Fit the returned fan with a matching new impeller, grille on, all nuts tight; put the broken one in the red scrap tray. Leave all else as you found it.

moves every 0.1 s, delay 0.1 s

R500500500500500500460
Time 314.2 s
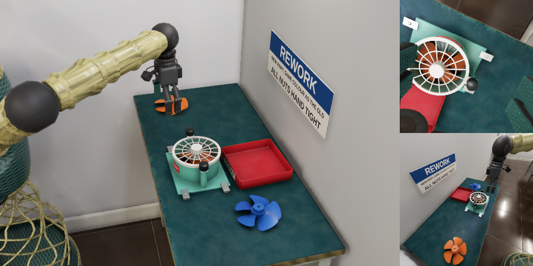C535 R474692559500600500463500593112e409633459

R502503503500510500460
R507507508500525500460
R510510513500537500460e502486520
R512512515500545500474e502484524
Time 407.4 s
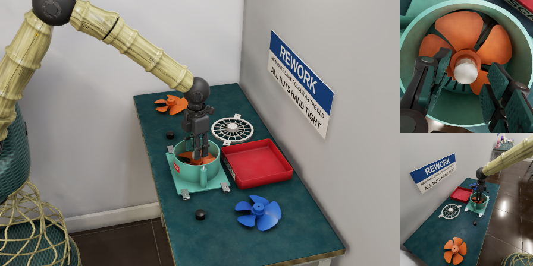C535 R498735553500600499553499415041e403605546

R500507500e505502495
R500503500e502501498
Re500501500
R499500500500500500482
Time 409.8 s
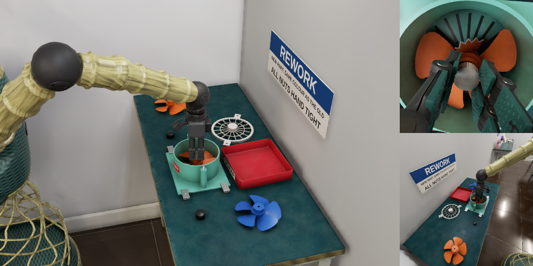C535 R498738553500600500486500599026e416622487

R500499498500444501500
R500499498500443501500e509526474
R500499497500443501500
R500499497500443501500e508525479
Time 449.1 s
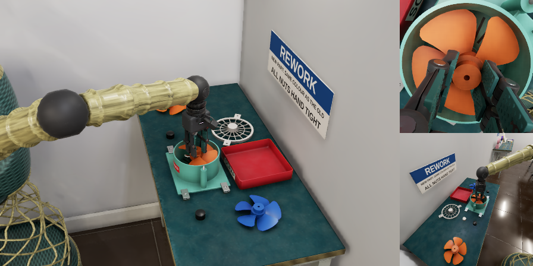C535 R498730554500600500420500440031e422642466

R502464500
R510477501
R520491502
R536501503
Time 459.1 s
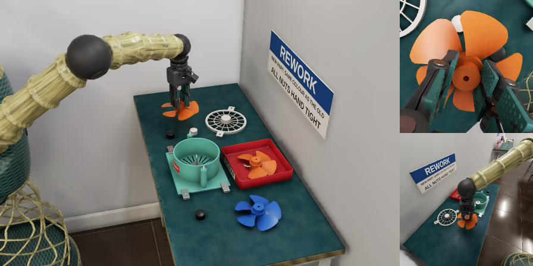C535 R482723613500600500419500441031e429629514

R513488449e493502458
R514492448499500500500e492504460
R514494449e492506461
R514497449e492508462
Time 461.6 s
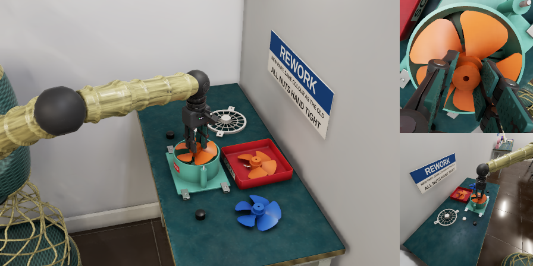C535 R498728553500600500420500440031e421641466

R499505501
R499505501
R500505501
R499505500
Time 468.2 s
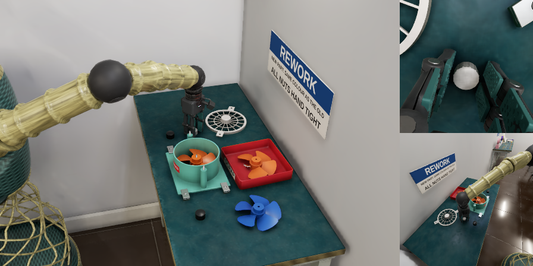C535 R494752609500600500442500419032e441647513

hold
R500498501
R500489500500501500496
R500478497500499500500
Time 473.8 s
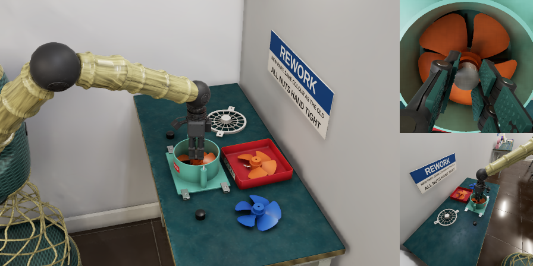C535 R498736553500600502514498599026e416622486

R501503498498556500500
R501502498498557500500
R501502498498557500500e491482546
R501502498498556501500
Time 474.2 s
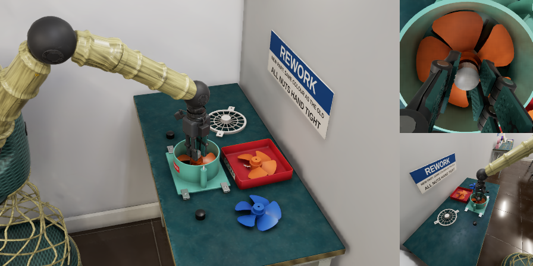C535 R498737553500600502583499556026e412613503

R501502498499556501500
R501502498498556501500e492490550
R501502499498556501500
R501502499499557501500
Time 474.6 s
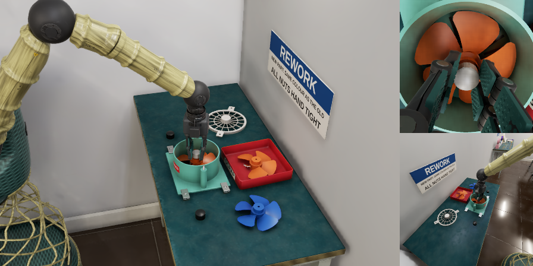C535 R498737553500600502597500477026e408607521

R501502499499557501500e494498551
R501502499498556501500
R501502499499549501500e494505558
R501502499499539501500e493510564
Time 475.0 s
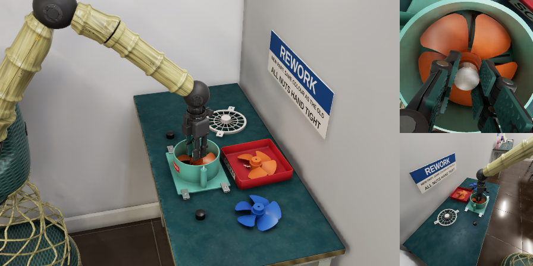C535 R498737553500600501550501413026e404605542

R501502499499523500500
R501502499499509500500e498506524
R501502499499502500500
hold
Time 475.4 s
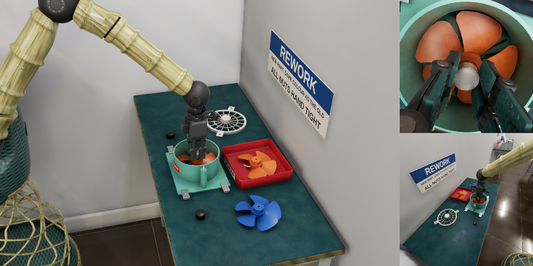C535 R498737553500600501524501403026e402608559

hold
hold
R501502499499500500511
hold
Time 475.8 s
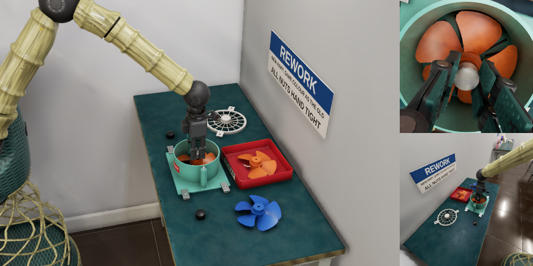C535 R498737553500600501524501403026e402608560

hold
hold
hold
R499499501500489500500e499500503
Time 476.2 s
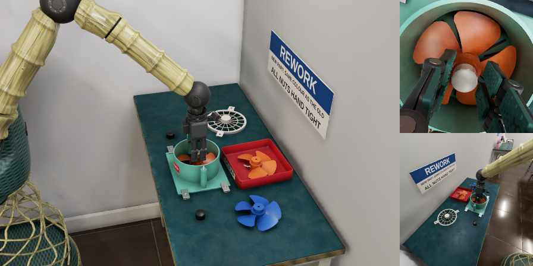C535 R498737552500600501524501403037e403609560

R500500500500476500500
R500500500500462500500
R500500499500451500500
R500500499500446499500
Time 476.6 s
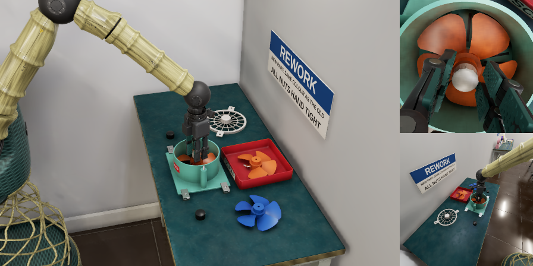C535 R498737553500600500562500421037e403608556

R500500500500445499500
R500499501500446500500e507498452
R500499500500445501500
R500500499501445501500
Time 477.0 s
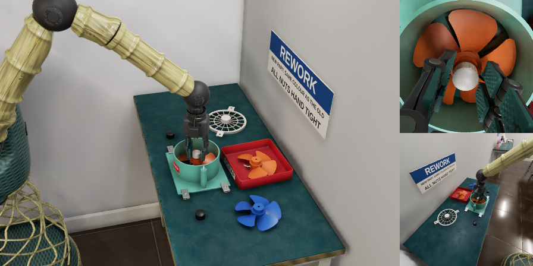C535 R498737553500600500600500491037e405606538

R500500500501445500500
R499499500500444500500e508509452
R499499500500445500500
R500500500501446500500
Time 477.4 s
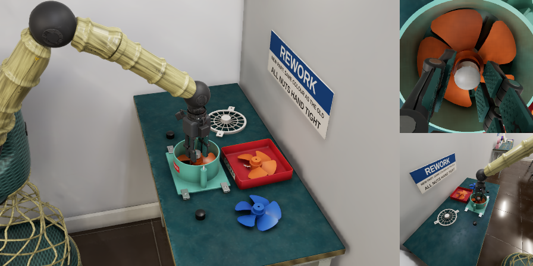C535 R498737553500600500574500568037e409608517

R500500500501445500500e510516456
R500500500500445500500
R500500500500445500500e511521460
R500500500500445500500
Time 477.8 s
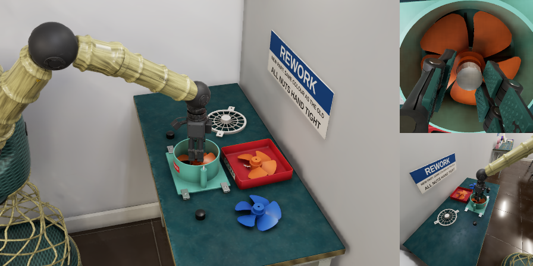C535 R498737553500600500501500600037e413615499

R500500500500445500500
R499501500500444500500e510525467
R499500501500445500500
R500500500501445500500e509525471
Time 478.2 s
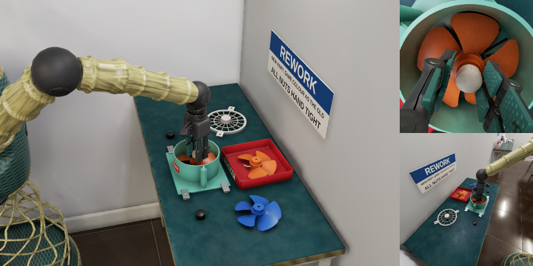C535 R498737553500600500427500568037e417624484

R500500500500445500500
R500500500500445500500e508525477
R499500501500445500500
R499500500500445500500
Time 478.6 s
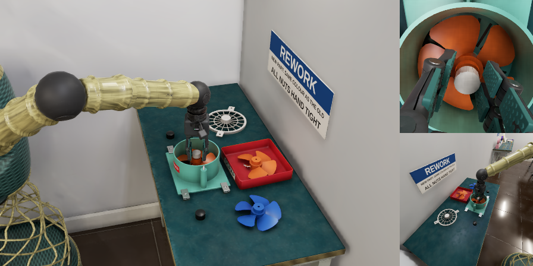C535 R499737553500600500400500493037e420635473

R499500500500444500500e507522483
R500500501500445500500
R500500500501445500500
R500500500500446500500e505520488
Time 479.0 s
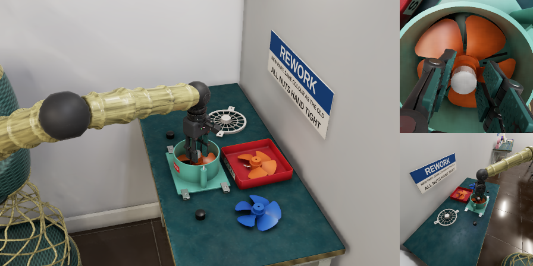C535 R499737552500600500437500422037e423644466

R499499501500447500500
R500500501500453500500
R500500500500462500500
R499500500500476500500e503509496
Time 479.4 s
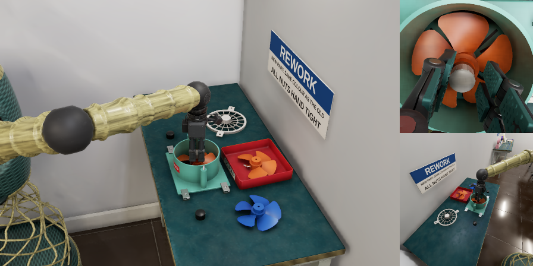C535 R499737553500600500505500400037e425651462

R499499500500491500500
R499500500500498500500
R499500501500500500487
hold
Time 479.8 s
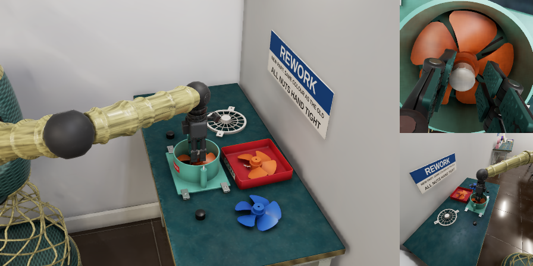C535 R498737552500600500520500402037e425653461

hold
R501500497499500500496
R501500497499501500500
R501500497499510500500
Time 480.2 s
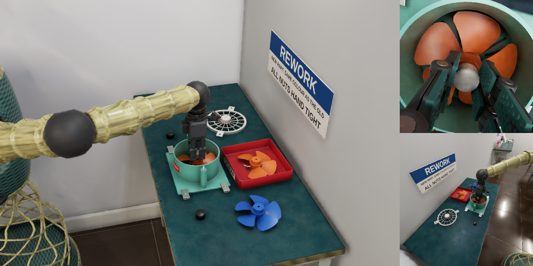C535 R498737554500600501521501402026e426653461

R501500497499523500500
R501500497499537500500
R501499497499548500500e496487507
R501499497499554500500
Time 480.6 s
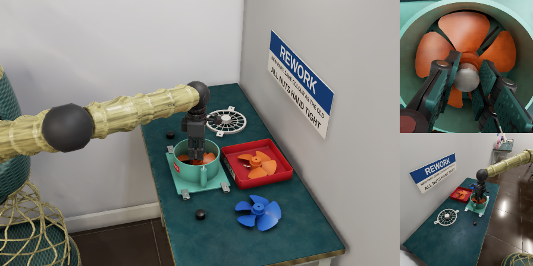C535 R498737554500600501481501402026e425650463

R501499497499555500500
R501499497499555500500e495481512
R501499497499557500500
R501499497499557501500
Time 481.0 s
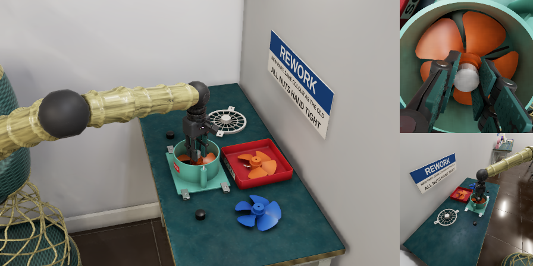C535 R498737553500600501416501445026e423643467

R501499497499558501500e493478518
R501499497499558500500
R501499497499557500500e493476523
R501499497499558501500
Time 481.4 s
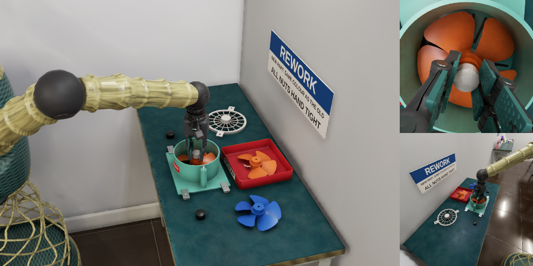C535 R498737553500600502403500525026e420634474

R501499497499557501500e492475528
R502499497499557501500
R502499498499557501500e492476534
R502499498499557501500
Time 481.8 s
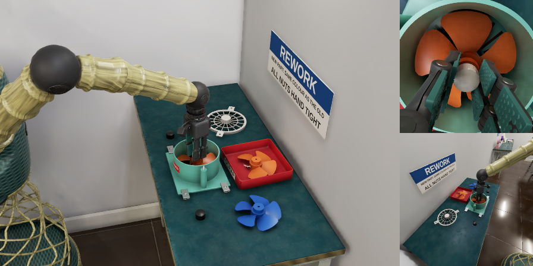C535 R498737553500600501454499589026e416623485

R502499498499558500500e490477538
R501499498499558500500
R501499498499558500500
R501499498498557500500e490482546
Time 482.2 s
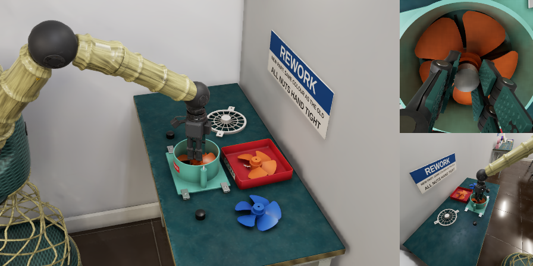C535 R498737553500600502536498593026e413614500

R501499498499557501500
R501499498499558501500
R501499498498557500500
R501499498498558500500e491493552
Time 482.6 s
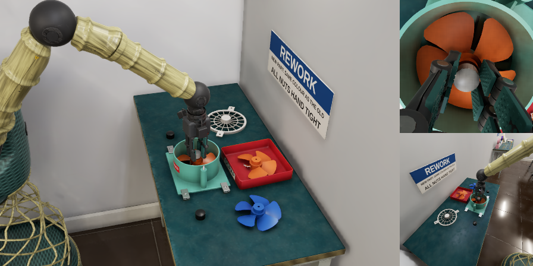C535 R498737553500600502593499537026e409608518

R501499498498558501500
R501499498498558501500
R501499499498557501500e493502552
R501499499499552501500
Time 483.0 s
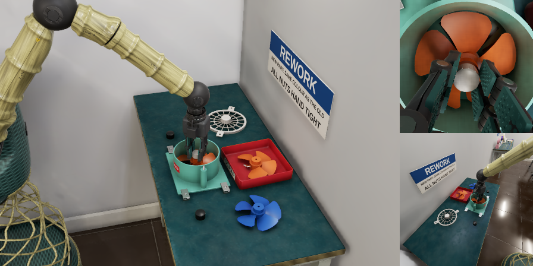C535 R498738553500600501589500455026e405606539

R501499499499543500500
R501499499499529500500
R501499499499513500500
hold
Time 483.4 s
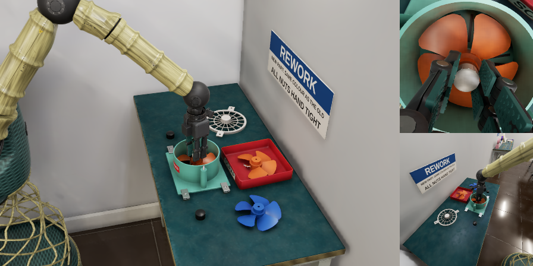C535 R498738553500600501554501416026e403607554

hold
hold
R501499499499500500511
hold
hold
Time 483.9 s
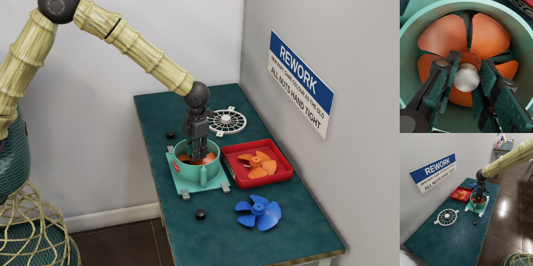C535 R498737553500600501553501415033e403607556

hold
R499499500500498500500
R499499500500487500500
R500499500500473500500
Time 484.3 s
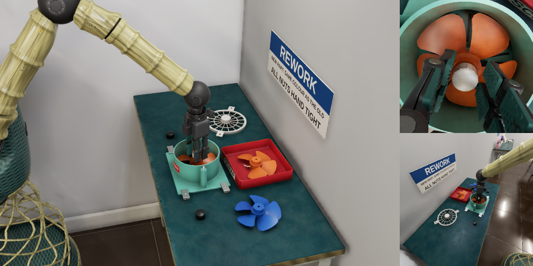C535 R498737553500600500556500417037e403607556

R500500500500459500500e506496462
R500500499500449500500
R500499499501444500500
R500499500501444500500e508501451
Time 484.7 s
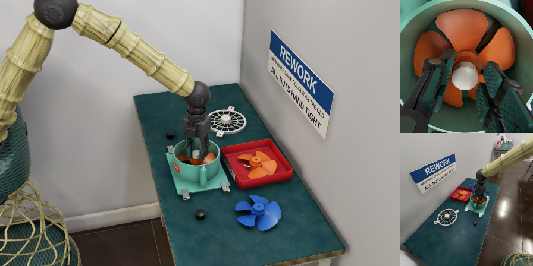C535 R498737552500600500595500468037e405606542

R500500500500445500500
R500500500500444500500e509507452
R500499500500444500500
R500499500500445500500e509512453
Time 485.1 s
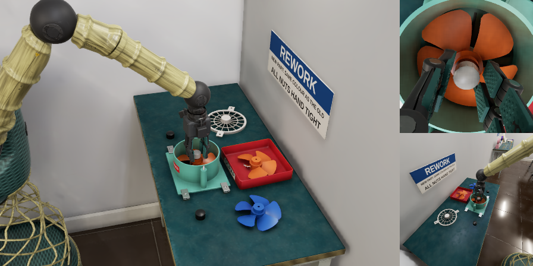C535 R498737553500600500587500549037e408607522

R499500500500445500500
R500500500501444500500
R500500500500444500500e510520457
R500500500500444500500
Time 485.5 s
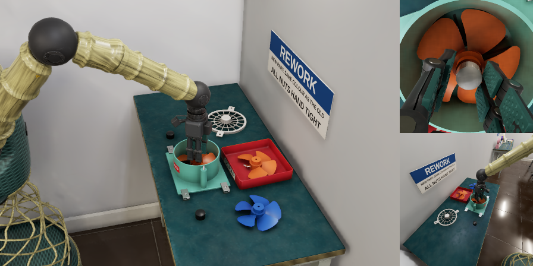C535 R498737552500600500523500597037e412613502

R499500500500444500500
R499500500500444500500e510524465
R499500501500444500500
R500500500500444500500
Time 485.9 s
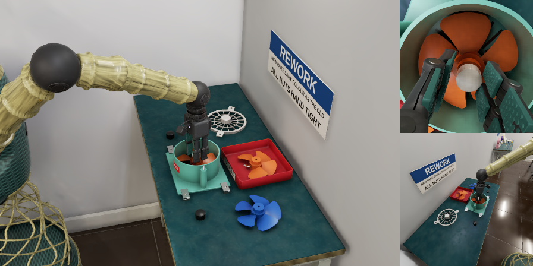C535 R498737553500600500443500582037e416623486

R500500500500444500500e509525473
R500500501500443500500
R500500500500444501500e508525477
R499500500500444501500
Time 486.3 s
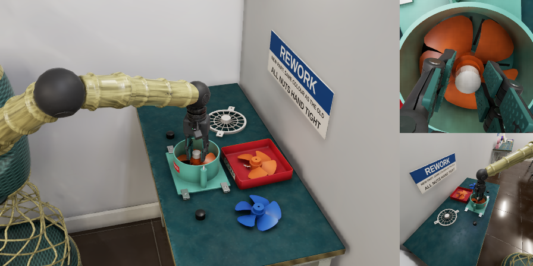C535 R498737553500600500401500512037e420633475

R499500500500445500500
R499500501501445500500e506521484
R500500501501445500500
R500500500500446500500e506520487
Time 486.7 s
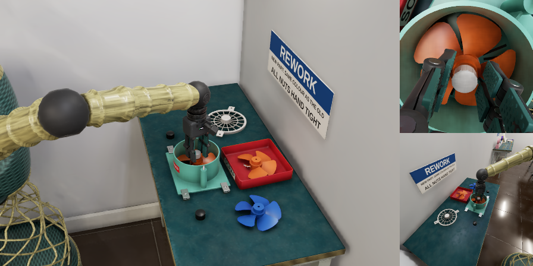C535 R498737553500600501424500435037e423642467

R500500500500446500500
R499500500500447500500
R499500501500453500500e503514492
R499500501500462500500
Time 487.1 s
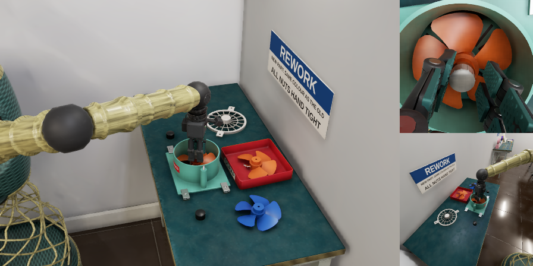C535 R498737552500600500492500400037e425650462

R500500500500477500500
R500499500
R499499501500499500500
R499499501500500500487
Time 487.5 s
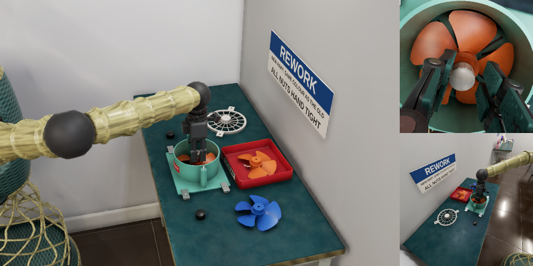C535 R498737552500600500520500402037e425653461

hold
hold
R501500497500500500496
R501500497500501500500
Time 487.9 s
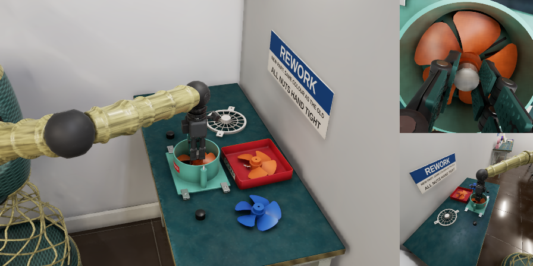C535 R498737554500600501521501402026e426653461

R501500497499512500500
R501500497499525500500e498495502
R501500497499538500500
R501500497499548500500
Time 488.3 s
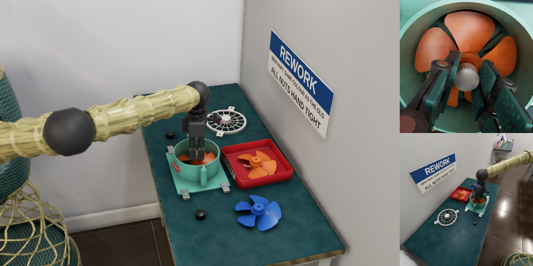C535 R498737554500600501497501400026e425652462

R501500497499554500500e495483508
R501500497499555500500
R501500497499556500500e494481511
R501500497499556500500
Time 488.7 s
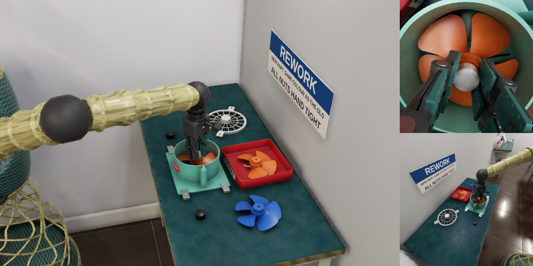C535 R498737553500600501428501431026e423645465

R501500497499558500500e494479515
R501499497499558501500
R501499497499557501500
R501499497499557501500e493476523
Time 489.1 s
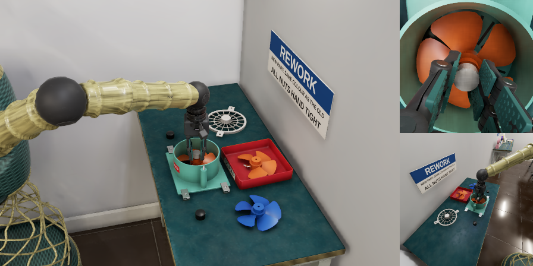C535 R498737553500600502400500507026e421637471

R501499497498557501500
R501499497499558501500e492476528
R501499497499557501500
R501499497499557501500e492476532
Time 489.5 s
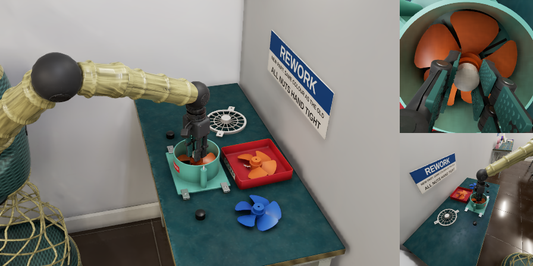C535 R498737553500600501439499579026e417627481

R502499498499557500500e491477534
R502499498499558500500
R502499498499557500500e490478541
R501499498499558501500
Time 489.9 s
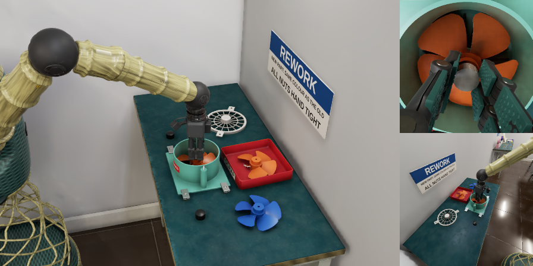C535 R498737553500600502517498599026e414617495

R501499498499558501500e490482545
R501499498498558500500
R501499498498557500500e490487548
R501499498498557501500
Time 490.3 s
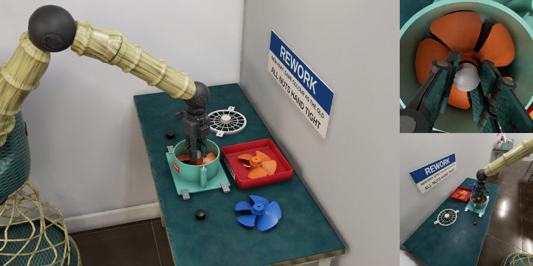C535 R498737553500600502585499553026e410609513

R501499498498557501500
R501499498498557501500e492495552
R501499499498558501500
R501499498499558501500
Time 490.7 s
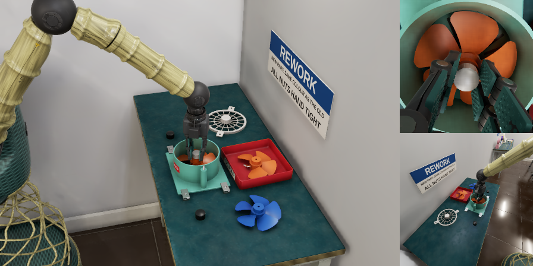C535 R498737553500600501596500473026e406606533

R501499499499552501500e494503545
R501499499499541501500
R501499499499527500500
R501499499499512500500
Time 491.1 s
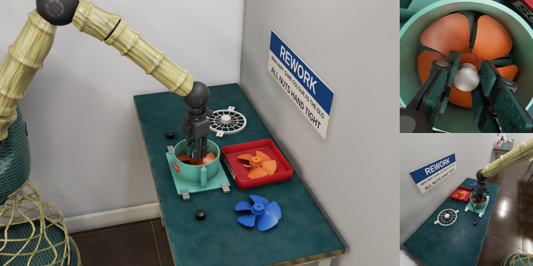C535 R498737553500600501558501418026e403607551

hold
hold
hold
R501499499499500500511
hold
